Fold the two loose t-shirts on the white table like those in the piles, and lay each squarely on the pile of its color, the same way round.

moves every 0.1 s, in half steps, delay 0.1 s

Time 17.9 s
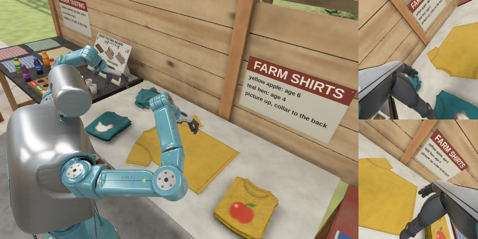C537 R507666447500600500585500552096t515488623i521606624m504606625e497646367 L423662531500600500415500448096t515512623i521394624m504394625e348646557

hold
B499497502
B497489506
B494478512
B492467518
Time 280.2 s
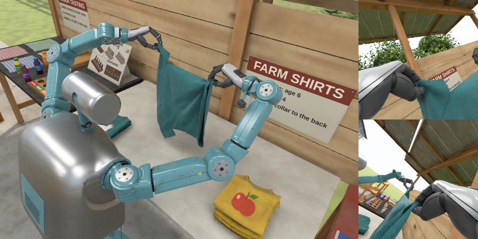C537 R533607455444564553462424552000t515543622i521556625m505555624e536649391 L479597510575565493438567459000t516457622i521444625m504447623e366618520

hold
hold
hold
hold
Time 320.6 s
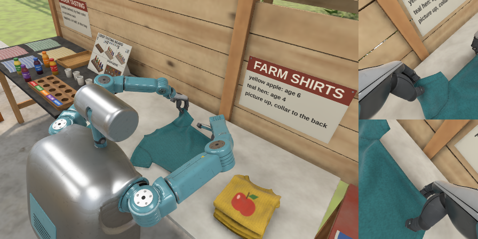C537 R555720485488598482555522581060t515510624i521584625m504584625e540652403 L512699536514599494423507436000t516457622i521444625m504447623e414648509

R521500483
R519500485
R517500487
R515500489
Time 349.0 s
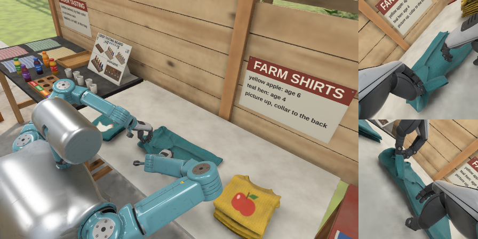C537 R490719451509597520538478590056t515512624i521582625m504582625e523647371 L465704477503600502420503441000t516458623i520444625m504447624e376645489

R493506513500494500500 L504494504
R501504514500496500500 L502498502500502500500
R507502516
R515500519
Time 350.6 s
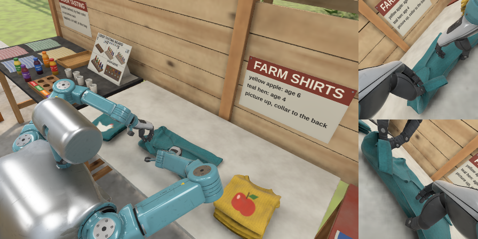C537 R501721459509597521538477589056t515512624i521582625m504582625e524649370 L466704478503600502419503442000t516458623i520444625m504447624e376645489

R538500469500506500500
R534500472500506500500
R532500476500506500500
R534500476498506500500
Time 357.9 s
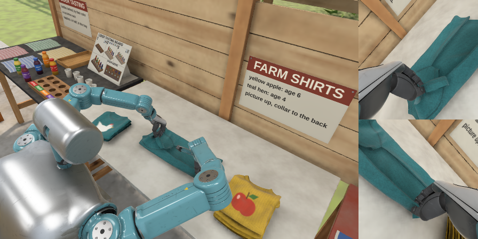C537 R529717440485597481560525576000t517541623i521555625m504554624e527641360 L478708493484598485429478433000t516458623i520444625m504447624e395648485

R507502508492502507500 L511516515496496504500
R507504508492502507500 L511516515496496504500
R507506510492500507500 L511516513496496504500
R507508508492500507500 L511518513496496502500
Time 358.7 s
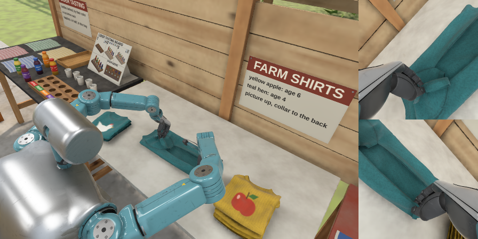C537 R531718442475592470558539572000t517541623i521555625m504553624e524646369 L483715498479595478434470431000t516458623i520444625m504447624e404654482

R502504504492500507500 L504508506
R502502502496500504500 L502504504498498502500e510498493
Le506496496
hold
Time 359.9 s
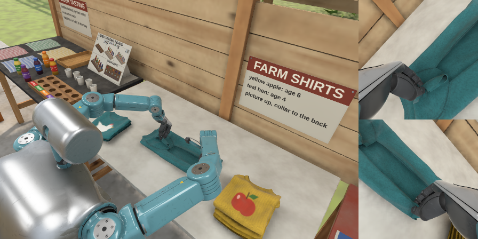C537 R532719443472589465556545569000t517541623i521555625m504553624e523648373 L484717500477594475437466430000t516458623i520444625m504447624e408655480

R502500504 L504502504
R502502504 L506502506
R504502504 L507502510
R504502506 L507502510
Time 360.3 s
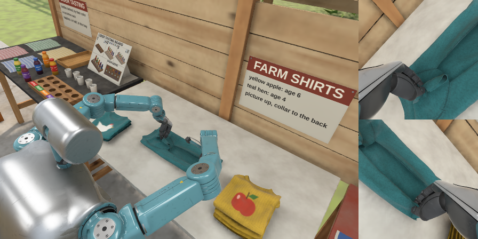C537 R533719444471589465556545569000t517541623i521555625m504553624e523649373 L485717501477594475437466430000t516458623i520444625m504447624e409656480

R505502508 L509502509
R504502506 L509502507
R506502504 L507502508m501503499
R506502504508502493500t500511496i499491497m500498499 L505502508506500496500t501490496i500509497m501501499
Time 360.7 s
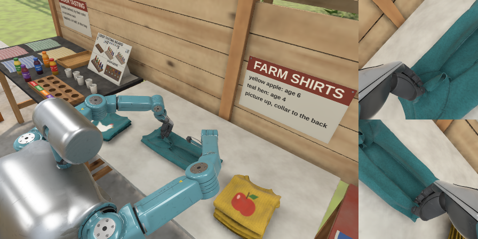C537 R534720445471589465556545569000t517541623i521555625m504553624e522650375 L486718503477594475437466430000t516458623i520444625m504447624e411657478

R504500504513502487500t499501499i499499499m500503500 L506500506511500489500t500500499i501502499m500497501
R502498502517500485500t499493501i500505500m500508501 L504500504515500487500t499508501i501496500m500493501
R502498502519500485500i500504501m500506502e510476471 L504500504513500487500
R502500502519500485500t499489501i500509501m500508501 L504502504513500487500t499512502i500491501m500492501
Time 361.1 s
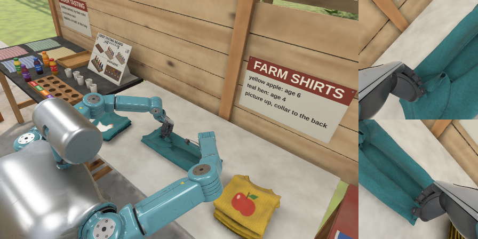C537 R535720446479594474560533573005t516538623i521557624m504558624e524648371 L488718504484597483435476428005t516462623i521442625m504442625e409656480

R502500502519500487500t500495501i500504501m500504501 L504500500513500487500t500506501i500496501m500496501
R500500502517500487500t500493501i500507500m500507500 L502500498515500487500t500507500i500494500m500494500
R502498500517502487500t500498500i500502500m500502500 L500500496515500487500t500501500i500499500m500498500e479484509
R502498500517500487500t500494500i500506500m500506500e509496479 L500500494513500487500t500506500i500494500m500494500
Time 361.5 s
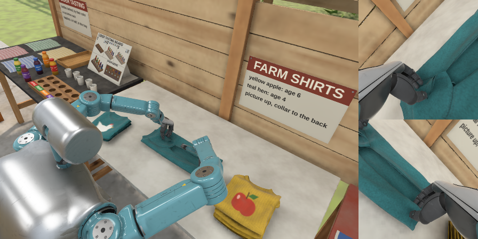C537 R536720447489599487563517576021t515529625i521565626m504565625e525644366 L489718504493600493433490426021t515471624i521435625m504435625e404655482

R504498498517500487500t500498500i500501500m500501500 L500500494513500487500t500502500i500498500m500498500
R504500500515500487500t500494500i500506500m500506500e512512475 L500502494513500487500t500507500i500493500m500494500
R504500500515500487500t500498500i500502500m500501500 L502500494513500487500t500502500i500498500m500499500
R504500500517500485500t500493500i500507500m500507500e512520477 L500500496513500487500t500506500i500494500m500494500
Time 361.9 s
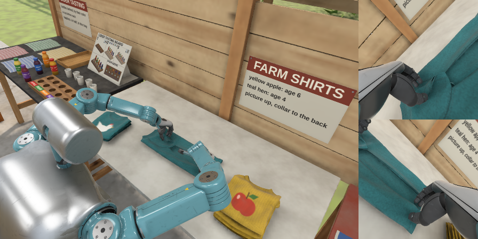C537 R537720447498600497564503577028t515525624i521568626m504568625e527644361 L489718504501600502433502426029t515475624i521431625m504431625e400653484

R504500500517500487500t500498500i500501500m500502500 L500502498513500489500t500502500i500499500m500498500
R504500504511500491500t500495500i500504500m500505500 L502502500509500491500t500505500i500496500m500495500
R504498506508500493500t500498500i500501500m500501500 L506500504506500496500t500502500i500499500m500498500
R505500508506500496500t500497500i500503500m500503500 L509500511504500496500t500503500i500497500m500497500
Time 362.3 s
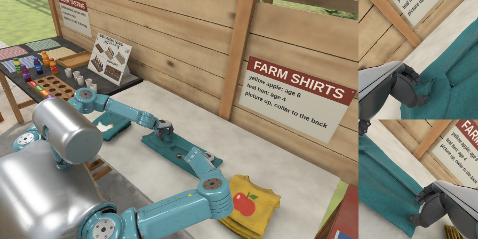C537 R538720448507599509563489577039t515520624i521574626m504574626e529647357 L490718503510599511434515427039t515480624i521426626m504426625e398653485

R507500508504500496500m500501500 L513500515
R509500507504500496500i500502500m500502500 L517500521504500498500
R509500507504500496500t500499500 L522500523504500498500i500499500m500499500e517500491
R509500509506500496500 L524500524504500496500t501501500
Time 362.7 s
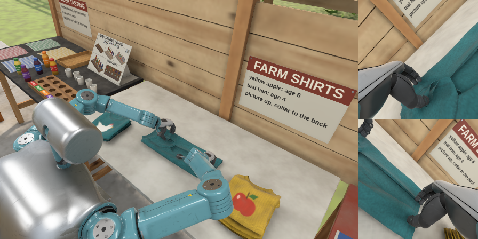C537 R539719450510599512563485576043t515518624i521576626m504576626e530649358 L492718507511598513434517427043t514482624i521424626m504424625e400655485

R509500509506500496500t500499500i500501500 L524498528504500496500i500499500
R509500509506500496500 L524502528504500496500
R509500509t500499500m500501500 L524500526504500496500t500501500m500499500
R509500509504500498500 L522500525504500496500
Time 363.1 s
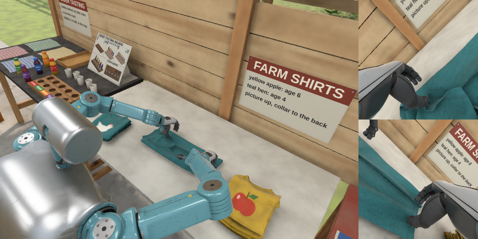C537 R541719452513598516562479575045t515517624i521577626m504577626e530650358 L498718513514598516434521428044t515483624i521423626m504423625e404656483

R509498509506500496500 L520500525504500496500
R509498509 L518500523
R509498509 L517498521
R509498509t501500500 L517496521
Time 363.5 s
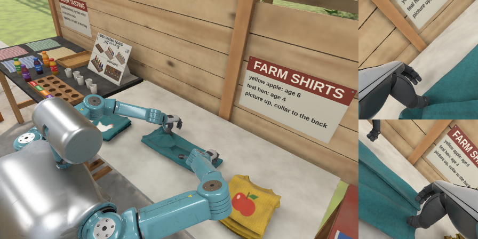C537 R543719454515597518562476575046t515517624i521577626m504578626e530651359 L502718518516597517435524428045t515483624i521423626m504422625e407659481

R509498509 L516496523
R509496507 L513496519
R507494508 L509494515
R506486506e496486504 L505486512
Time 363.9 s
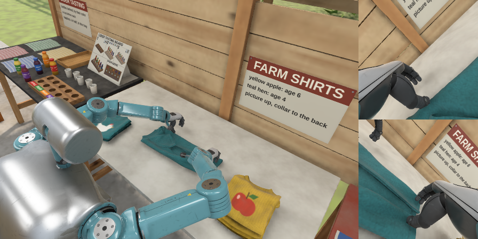C537 R545718456515597518562476575046t516517624i521577626m504578626e529651360 L505717522516597517435524428045t515483624i521423626m504422625e412661478

R506478504 L501480510
R504470502 L499472508
R504466500 L497468508
R504468500 L498470506e498478500
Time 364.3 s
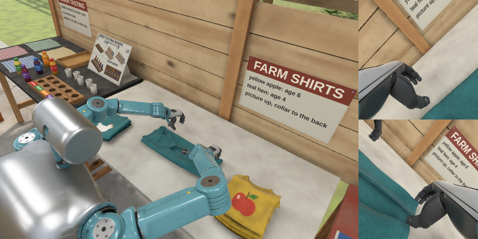C537 R546713457515597518562476575046t516517624i521577626m504578626e528648361 L505713524516597518435524428045t515483624i521423626m504422625e412660478

R504474502 L498476504
R502486500 L500486502
R502494500
hold
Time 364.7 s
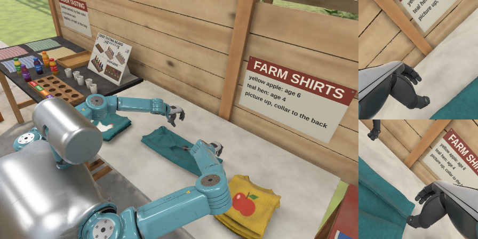C537 R547709457515597518562476575046t516517624i521577626m504578626e528646360 L505709525516597518435524428045t515483624i521423626m504422625e412656478

hold
R494500494498490500500 L501498492500510502500
R485500489496480500500 L505498482500520502500
R481498483496474502500 L504496476498524502500
R477500482496474502500m500499500e504488476 L506498472498526504500m500501500
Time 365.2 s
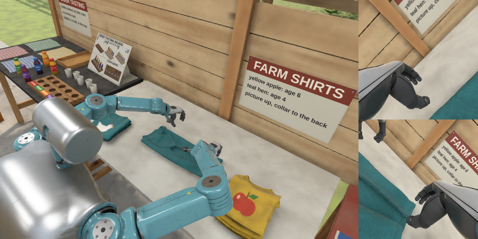C537 R545709456514597518556477579046t516517624i521577626m504578626e529645358 L505708523517597517430524433045t515483624i521423626m504422625e411656479

R475500480496476502500e502482474 L506498468498526504500
R470498478496474502500 L507498461498526504500
R470500474496474502500 L509498459498524502500
R468500474496476502500 L509498457498524502500
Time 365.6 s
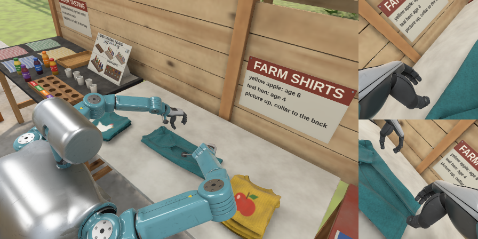C537 R540709451509598518541480589045t516517624i521577626m504577626e530643352 L507708516517598512418521447045t515483624i521423626m504423625e409656480

R466500474496476502500e506500468 L509498455498524504500
R466498474496474502500e508510467 L509496453496526504500
R466500472496474502500e508514467 L511498451496526504500
R466500474496476500500i500499500 L511498451498524502500t500499500
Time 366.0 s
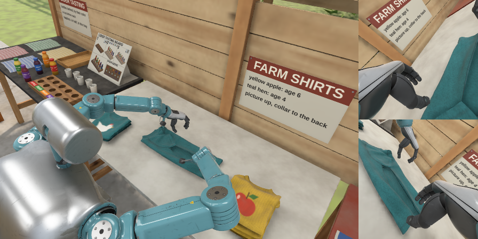C537 R534708447506598517526482595045t516517624i521577626m504577626e531643346 L509707508516598509410518460045t515483624i521423626m504423625e408656480

R466500474494476500500 L509498451498524502500
R466500476494474502500 L509498453498526504500
R471498480496474502500 L509500455498526504500
R471500482496474502500 L509500455498524502500
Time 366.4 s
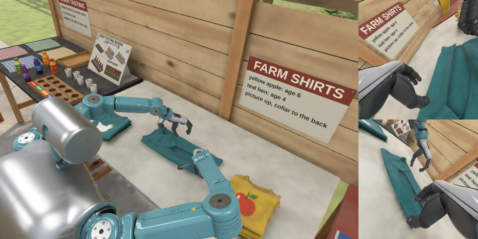C537 R526708440502599514506486599045t516517624i521576626m504577626e532643341 L511707496515599504403515480044t515483624i521423626m504423625e409657480

R473500484496476500500 L509500453498524504500
R473502486496478500500 L511502451500522506500
R473502486496480500500 L511502449500522504500
R471502488494480498500 L510504445500522504500e515498489
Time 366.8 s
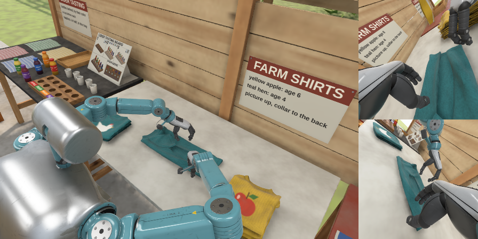C537 R520708437499599511489489599045t516517624i521576626m504577626e532644338 L513707486512599501401512497044t515483624i521423626m504423625e412659478

R469504490494480498500 L510504443500522506500
R469504488496480498500 L510506441500522506500
R471504490496480500500e500500502 L510506441500522504500
R471504490496478500500 L510506441500522504500
